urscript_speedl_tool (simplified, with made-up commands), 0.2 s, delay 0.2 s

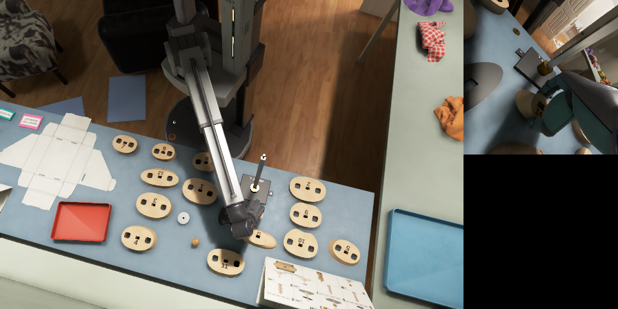R 98 1413 234, 15 99 -6, 35 0 94, 48, tips 15 15 122, 23 78 123, 5 77 123, -8 29 69, -16 30 59. Base. Camera 2178, 0 94 34, 100 0 0

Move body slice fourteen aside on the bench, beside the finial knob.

speedl(in_tool([0.011, -0.049, -0.111, 0.08, 0.00, 0.38]), a=5)
rq_move(164)
set_thumb([0.000, 0.000, 0.000])
set_index([0.000, 0.000, 0.000])
set_middle([0.000, 0.000, 0.000])
set_ring([0.000, 0.000, 0.000])
set_little([0.000, 0.000, 0.000])
set_base([0.000, 0.000, 0.00])
